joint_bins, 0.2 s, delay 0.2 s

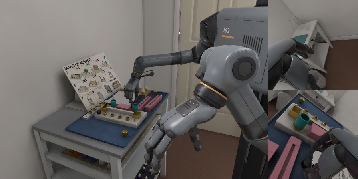R joints -28 48 22 101 86 -65 -59, 355 -516 828, 1 2 -100, 80 61 2, 21, tips 17 20 124, 26 72 125, 6 43 75, -13 40 66. L joints 5 0 -12 140 -7 -109 9, 453 203 1043, 0 0 -100, -100 0 0, 96, tips 17 13 122, 29 -106 123, 6 -107 125, -18 -107 121. Torso joints 712. Camera 627 522 1346, -24 -89 -38, -96 28 -4

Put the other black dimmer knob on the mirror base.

133 128 125 122 128 129 125 56 128 128 128 128 128 128 128 128 128 128 128 128 128 128 128 128 128 128 128 255 128 128 128 128 128 128 128 128 128 128 128 128 128
